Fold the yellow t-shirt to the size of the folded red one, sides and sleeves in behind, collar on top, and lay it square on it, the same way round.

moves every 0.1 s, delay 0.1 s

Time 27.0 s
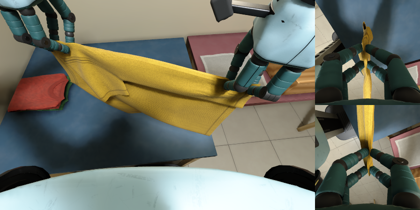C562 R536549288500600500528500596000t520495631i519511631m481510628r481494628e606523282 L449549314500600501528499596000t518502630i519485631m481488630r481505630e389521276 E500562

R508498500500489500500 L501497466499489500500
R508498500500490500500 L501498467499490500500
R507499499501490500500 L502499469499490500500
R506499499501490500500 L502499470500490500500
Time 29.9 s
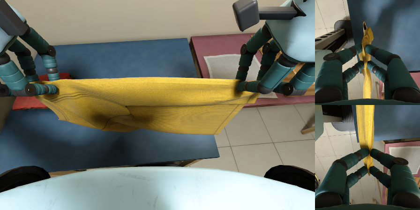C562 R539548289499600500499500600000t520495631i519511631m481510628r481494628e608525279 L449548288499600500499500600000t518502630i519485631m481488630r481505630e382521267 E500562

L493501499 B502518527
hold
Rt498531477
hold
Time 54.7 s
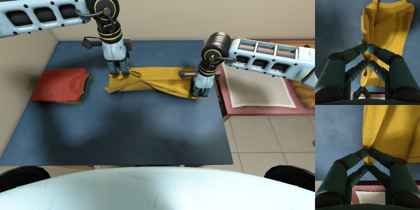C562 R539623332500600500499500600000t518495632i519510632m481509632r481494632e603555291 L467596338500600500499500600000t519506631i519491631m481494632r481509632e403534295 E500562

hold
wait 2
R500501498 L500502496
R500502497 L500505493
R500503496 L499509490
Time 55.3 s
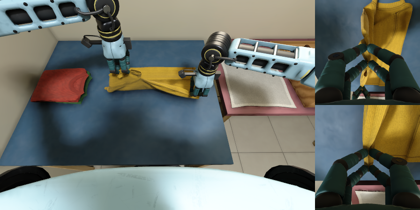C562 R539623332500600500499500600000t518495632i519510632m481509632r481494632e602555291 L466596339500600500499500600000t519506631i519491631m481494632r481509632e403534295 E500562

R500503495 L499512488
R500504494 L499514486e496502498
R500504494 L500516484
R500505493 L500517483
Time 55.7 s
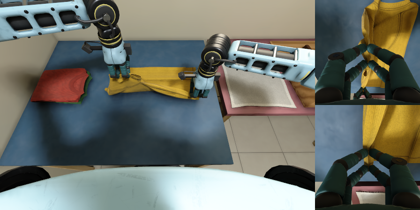C562 R539624331500600500499500600000t518495632i519510632m481509632r481494632e603555290 L466599336500600500499500600000t519506631i519491631m481494632r481509632e402535295 E500562

R500505493 L500518482
R500505493 L499519482
R500505493 L499519482
R500505494 L499519482
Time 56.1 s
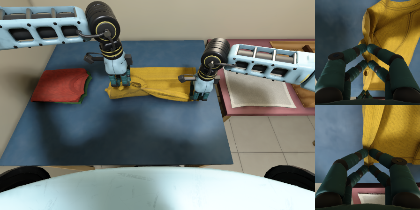C562 R539626329500600500499500600000t518495632i519510632m481509632r481494632e603556290 L466605331500600500499500600000t519506631i519491631m481494632r481509632e400536294 E500562

R500505494 L499518483
R500505494 L499517484
R500505494 L499515485
R500504494 L500513487
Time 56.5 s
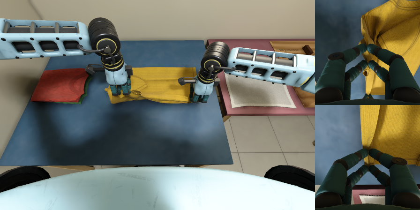C562 R539627328500600500499500600000t518495632i519510632m481509632r481494632e604557289 L466611326500600500499500600000t519506631i519491631m481494632r481509632e399538293 E500562

R500503495 L500510489
L500507492
hold
hold
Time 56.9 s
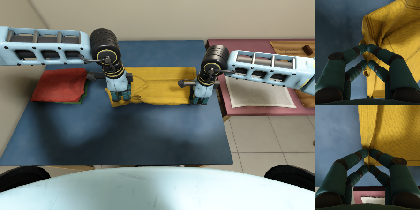C562 R539629326500600500499500600000t518495632i519510632m481509632r481494632e604557289 L466614322500600500499500600000t519506631i519491631m481494632r481509632e398540293 E500562

hold
hold
hold
hold
hold
hold
R500500499
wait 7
R500498500499500500500 L500497500499500500500
R500497501498500500500 L500494502
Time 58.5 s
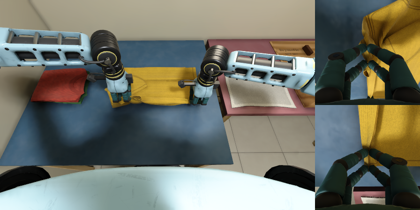C562 R539629326500600500499500600000t518495632i519510632m481509632r481494632e604557289 L466615322500600500499500600000t519506631i519491631m481494632r481509632e398540293 E500562

R500496502497500500500 L500492504498500500500
R500495502496500500500 L500491505497500500500
R500495503495500500500 L500490506497500500500
R500495504494500500500 L500490508497500500500
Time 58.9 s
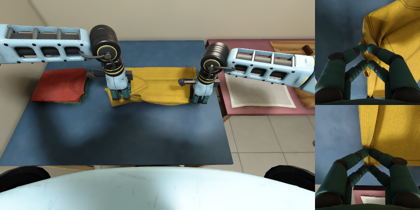C562 R539628327500600497499503600000t518495632i519510632m481509632r481494632e604557290 L466613323500600498499502600000t519506631i519491631m481493632r481509632e398540293 E500562

R500495504494500500500 L500490510497500500500
R500495505493500500500 L500491511496500500500
R500495506493500500500 L500493513496500500500
R500496506493500499500 L500494515496500500500
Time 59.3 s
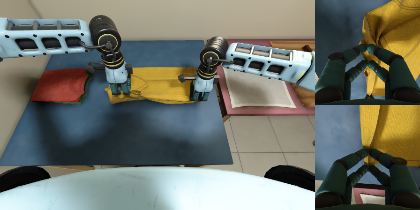C562 R539626328500599490499510599000t518495632i519510632m481509632r481494632e602557291 L466610326500600494499506600000t519506631i519491631m481493632r481509632e400539294 E500562

R500496507493500499500 L500496517496500500500
R500497507492500500500 L500498519496500500500
R500497508492500500500 L500501520495500500500
R500498508492500500500 L500503521495500500500
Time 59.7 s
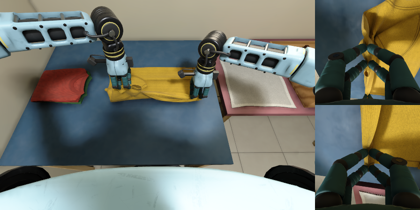C562 R539625330500598481499519598000t518494632i519510632m481509632r481494632e599557294 L466609332500599489499511599000t519506631i519491631m481493632r481509632e403539296 E500562

R500499509492500500500 L500506523495500500500
R499500509492500500500 L500508523496500500500
R499501509492500500500 L500510524496500500500
R499501509492500500500 L500512523496500500500
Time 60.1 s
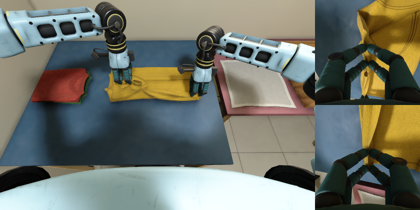C562 R539625333500596473499527596000t518494632i519510632m481509632r481494632e595557296 L466611339500599483499517599000t519506631i519491631m481493632r481509631e408541299 E500562

R500502509492500500500 L500515523496500500500
R500502509492500500500 L500516522496500500500
R500503508493500500500i500454460 L500518521496500500500
R500503508493500500500 L500518520496500500500
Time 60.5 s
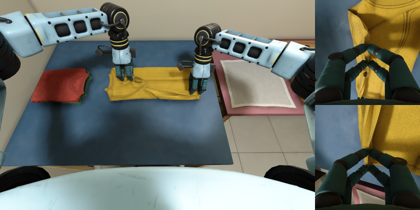C562 R539626336500594465499535594000t518494632i519510632m481509632r481494632e590559299 L466615345500598479499521598000t519506631i519491631m481493632r481509631e415545302 E500562

R500504507494500500500 L500519519497500500500
R500504507494500499500 L501519517497500500500
R500504506495500499500 L501519516498500500500
R500504505495500500500 L500519514498500500500
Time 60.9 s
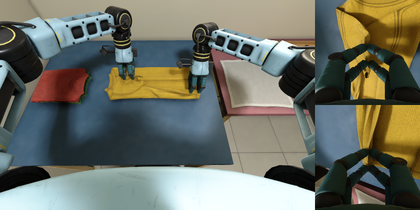C562 R539627339500591458499542591000t518494632i519510631m481509632r481494632e584560301 L466621352500596473499527596000t519506631i519491631m481493632r481509631e423550305 E500562

R500503504495500500500m500455460 L500518512498500500500
R499503503496500500500 L500515510
R500502502 L500511506499500500500
hold
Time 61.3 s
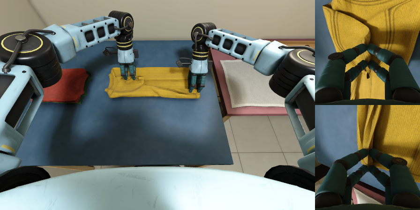C562 R539628340500588453499547588000t518494632i519510631m481509632r481494632e580561303 L466627356500596471499529596000t519506631i519491631m481493632r481509631e431555306 E500562

hold
hold
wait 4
L499498498
hold
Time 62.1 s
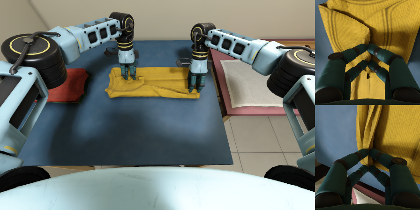C562 R539629340501588452499548588000t518494632i519510631m481509632r481494632e578562303 L466628357500596471499529596000t519506631i519491631m481493632r481509631e433556306 E500562

hold
hold
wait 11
L500500497
L500500495
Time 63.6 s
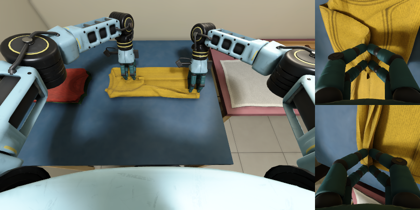C562 R539629340501588453499547588000t518494632i519510631m481509632r481494632e578562303 L466628357500596471499529596000t519506631i519491631m481493632r481509631e433556306 E500562

R500499500 L500501493
L499501492
L499501493
L499501493
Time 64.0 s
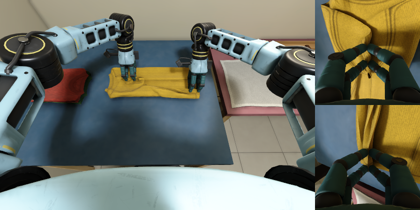C562 R539628341501588452499548588000t518494632i519510631m481509632r481494632e578562303 L466628356500596471499529596000t519506631i519491631m481493632r481509631e431556306 E500562

hold
hold
hold
hold
hold
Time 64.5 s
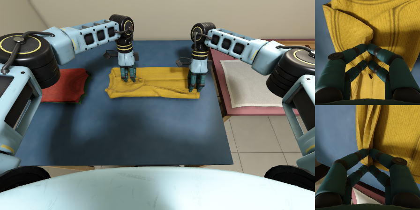C562 R539628341501588453499547588000t518494632i519510631m481509632r481494632e578562303 L466629354500596471499529596000t519506631i519491631m481493632r481509631e429556306 E500562

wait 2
R500499500t500533475i500455462m500456462r500544459 L500499499t500469478i500542464m500542462r500456462
Rt500520486i500469479m500470479r500530477 L500498500t500483488i500529480m500528478r500470479
R500498501t500496497i500497496m500498496r500500495 L500498501t500505498i500501496m500500495r500498495
R499498501t500481499i500515500m500515500r500482499 L500498501t500519500i500484500m500483499r500516499
R499498501t500480500i500519500m500519500r500479499 L500498501t500520501i500480501m500480500r500519500
R500498501t500483501m500519501r500479501 L499498501t500517502m500480502r500520502
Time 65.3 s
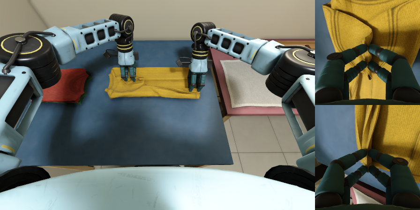C562 R539628341501588452499548588004t518489630i519509629m481510630r481491630e578562303 L466628355500596471499529596005t519511629i519491629m481491629r481510629e430556306 E500562

R500498501t500494500i500508500m500509500r500491500 L499498501t500506501i500491501m500491501r500509501
R500498502i500502500m500502500r500498500 L500498501i500498500m500498500r500502500
Rt500501500 L500498501t500499500m500501500r500499500
R500497502 L500498501t500499500
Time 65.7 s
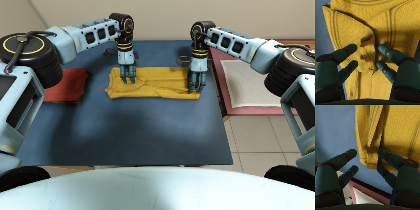C562 R539628342501588452499548588036t518473631i519526631m481527631r481473631e577561304 L466628356500596471499529596037t519527631i519474631m481473631r481527631e431556306 E500562

R500495502502500500500 L499495501502500500500
R500492503505500500500 L499492501503500500500
R500488504509500500500 L499488501505500500500
R499485505511500500500 L499485501507500500500
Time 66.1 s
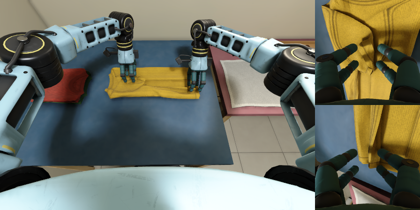C562 R539627343501588453499547588035t518474631i519526631m481526631r481474631e577561304 L466627356500596471499529596036t519526631i519474631m481474631r481526631e431555306 E500562

R499481506513500500500 L498481501508500500500
R498479507515500500500 L497479501509500500500
R498476507516500500500 L495476501509500500500
R496475507516500501500 L494475500510500500500
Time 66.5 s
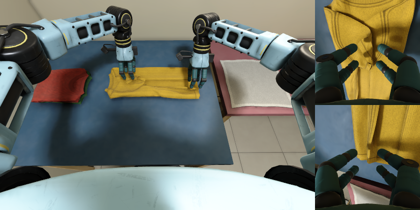C562 R539622346501594466499534594035t518474631i519526631m481526631r481474631e582557302 L466622358500598479499521598036t519526631i519474631m481474631r481526631e425551305 E500562

R496473507516500501500 L493474500510500500500e480478494
R496473507516500501500 L492474499510500500500e480478493
R496474506515500500500 L492474499509500500500e482481493
R496475505514500500500 L492475498508500500500
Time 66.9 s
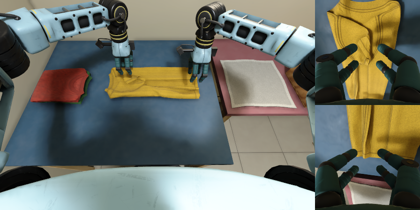C562 R538614349500598483499517598035t518474631i519526631m481526631r481474631e588553300 L464614358500600490499510600036t519526631i519474631m481474631r481526631e418544304 E500562

R495478504512500500500 L492477498507500500500
R496480504510500500500 L493481498505500499500
R497487502507500500500 L495487498504500500500
R498492501
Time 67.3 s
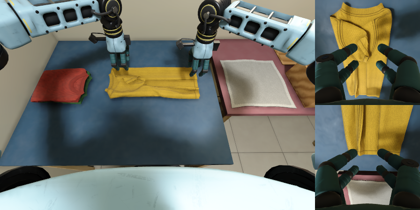C562 R536607351500600497499503600035t518474631i519526631m481526631r481474631e591549299 L461607358500600499499501600036t519526631i519474631m481474631r481526631e413540301 E500562

L499497499501500500500
hold
hold
hold
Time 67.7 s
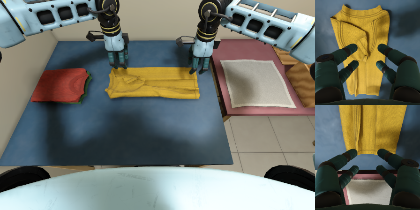C562 R536605351500600500499500600035t518474631i519526631m481526631r481474631e592548299 L461606358500600500499500600036t519526631i519474631m481474631r481526631e411539300 E500562

B501501499
B506505491
B517512475
B529520457
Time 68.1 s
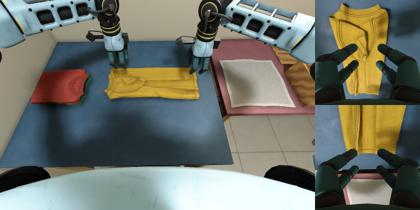C562 R537605352500600500500500600035t518474631i519526631m481526631r481474631e591548299 L461605360500600501500499600036t519526631i519474631m481474631r481526631e411539301 E500562

B539527443
B545531435
B547532432
B545530435
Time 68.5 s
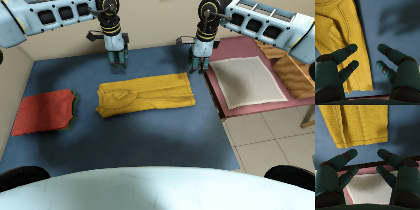C562 R540605351500600500499500600035t518474631i519526631m481526631r481474631e595548298 L465605358500600500499500600036t519526631i519474631m481474631r481526631e415538300 E500562

B539527444
B529521457
B517512474
L501497496
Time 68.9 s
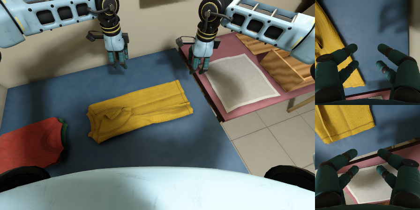C562 R540604347500600500501500600035t518474631i519526631m481526631r481474631e596547292 L465605355500600500501500600036t519526631i519474631m481474631r481526631e415537295 E500562

hold
hold
hold
hold
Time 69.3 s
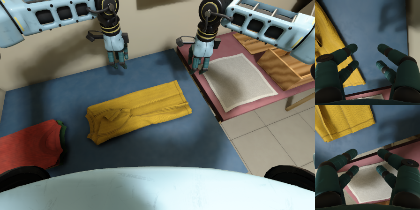C562 R540604346500600500500500600035t518474631i519526631m481526631r481474631e595547294 L464604354500600501500499600036t519526631i519474631m481474631r481526631e414537297 E500562

hold
hold
hold
hold
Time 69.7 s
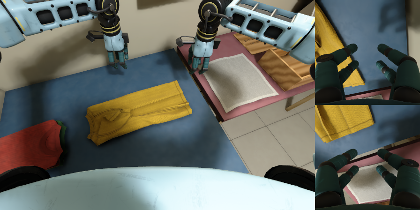C562 R538608349500600500499500600035t518474631i519526631m481526631r481474631e594551296 L463608356500600500500500600036t519526631i519474631m481474631r481526631e413541298 E500562

hold
hold
R501500494500502500500t500501500i500499500m500499500r500501500 L503500498500502500500t500497500i500503500m500503500r500497500
R501500489500505500500t500508498i500489497m500488497r500511497 L507499496500505500500t500489497i500515496m500515496r500485496
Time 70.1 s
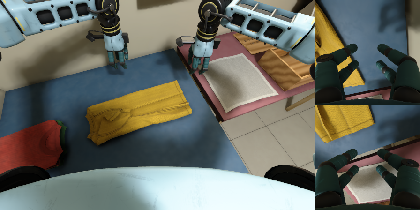C562 R538608349500600500499500600035t518474631i519526631m481526631r481474631e593551296 L463608356500600500500500600036t519526631i519474631m481474631r481526631e413541298 E500562

R502500484500508500500t500503500i500497500m500497500r500503500 L512499495500508500500t500495499i500507499m500507499r500493499
R503500481500510500500t500508498i500488497m500487497r500512497 L515500495500509500500t500487496i500519494m500519494r500481494
R503501479500511500500t500498501i500502501m500503501r500498501 L517500495500511500500t500504501i500495502m500494502r500506502
R503501478500511500500 L518501495500511500500
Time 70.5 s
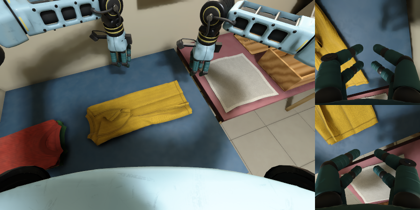C562 R538608345500600500508500600021t518481630i519518629m481517630r481482629e596551295 L466608355500600500507500600012t519515629i519488628m481488628r481512628e414541299 E500562

R502502477500512500500i500505502 L520501494500513500500m500489503
R502502476500513500500r500497501 L522502494500513500500
R502502475500515500500i500502501 L525502494500514500500
R502503475499515500500 L527503494500515500500
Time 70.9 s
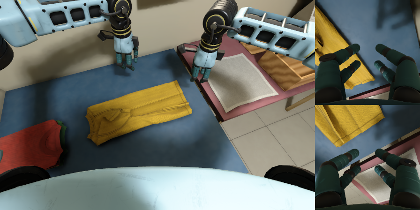C562 R539609338500600501521499598028t518477631i519522631m481522631r481478631e600551292 L472608354500600500521500598028t519522631i519479631m481478631r481522631e418541300 E500562

R501504475499516500500 L528503495500516500500i500499500
R500504475499516500500 L529504495500517500500
R500505475500517500500 L530505495501517499500
R499505475500517500500 L531505495501517499500
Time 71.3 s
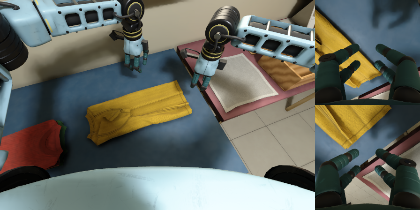C562 R539610331500600500535500594029t518477631i519522631m481522631r481478631e603552289 L480609353500600500535500594028t519522631i519478631m481478631r481523631e423542302 E500562

R499506476500518500500 L532506495501518499500
R498507478500518500500 L533507496500518500500
R497508479499518500500 L533508496500518500500
R497508480499518500500 L532508497500518500500
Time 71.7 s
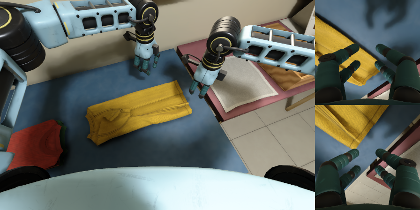C562 R541608321500600501555499584029t518477631i519522631m481522631r481478631e607549284 L493608349500600500555500584029t519522631i519477631m481478631r481523631e432540302 E500562

R496509481499518500500 L531509497500518500500
R495509483500518500500 L530509497500518500500
R494509485500518500500 L529509497501518499500
R494509486500517500500 L527510497501517499500
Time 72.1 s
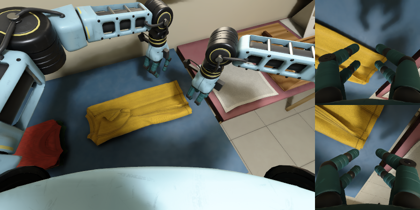C562 R540611315500600500570500572029t518477631i519522631m481522631r481478631e608550283 L503611349499600500570501571029t519522631i519477631m481478631r481523631e441543303 E500562

R494510488500517500500 L525510497501517499500
R493510489500516500500 L523510497500516500500
R493510490500515500500e497501503 L521510497500516500500
R493509492500515500500e497502503 L519510498500515500500
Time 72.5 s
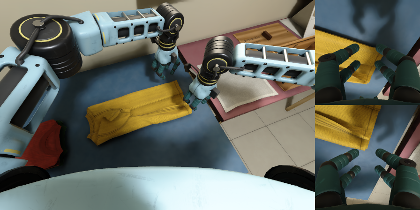C562 R538614312500600500582500558029t518477631i519522631m481522631r481478631e608552283 L511614348500600500582500558029t519522631i519477631m481478631r481523631e449546303 E500562

R493509493500514500500 L517510498501514500500
R492509494500513500500 L514509498501513500500
R493509495500512500500 L512509498501512499500
R493508496500511500500 L511508498500511499500
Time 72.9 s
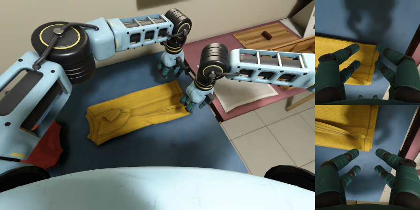C562 R536617310500600500589500545029t518477631i519522631m481522631r481478631e607553284 L516618348499600500590500545029t519522631i519477631m481478631r481523631e456548302 E500562

R494507496500510500500 L509507498500510499500
R494506497500509500500 L507506498500509500500
R496504498 L504504498
L502502499
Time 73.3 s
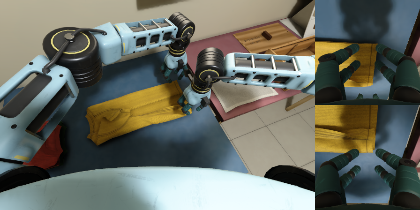C562 R534620309500600500593500536029t518477631i519522631m481522631r481478631e606554285 L519620348500600500593500536029t519522631i519477631m481478631r481523631e460551301 E500562

R498501499
hold
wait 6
R497501499 L498502498
R496504499 L498504498
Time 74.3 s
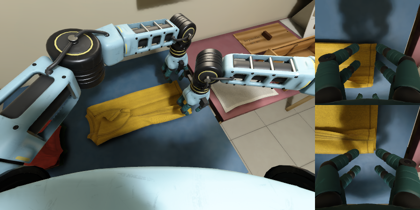C562 R534620309500600499594500533029t518477631i519522631m481522631r481478631e605555285 L520620348500600500594500533029t519522631i519477631m481478631r481523631e461551300 E500562

R495507499 L497507497
R495510498 L497509497
R495512498 L497512497
R496513498 L497514497
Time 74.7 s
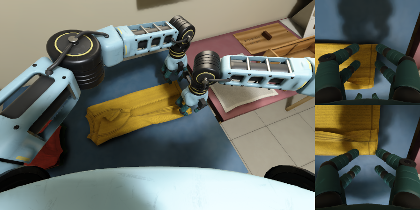C562 R533622309500600499594500533029t518477631i519522631m481522631r481478631e604556286 L520622347500600500594500533029t519522631i519477631m481478631r481523631e461552300 E500562

R496514498 L497515497
R496515498 L497515497
R497515498 L498515497
R497514499 L498514498
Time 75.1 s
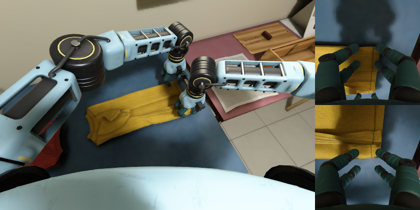C562 R532626309500600499594500533029t518477631i519522631m481522631r481478631e603558286 L519626347500600500594500533029t519522631i519477631m481478631r481523631e460554300 E500562

R498513499 L499512498
R499511499 L499510499
R499507499 L499507498
hold
